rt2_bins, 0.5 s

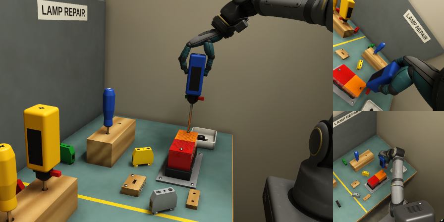R 411 -86 258, 0 1 -100, 100 1 0, 36, tips 12 14 104, 19 62 105, 5 63 105. Base. Camera 326 652 385, 19 -93 -32, -97 -23 9

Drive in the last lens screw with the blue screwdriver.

0 128 128 128 128 128 128 190 130 129 128 128 128 128 128 128 128 128 128 128
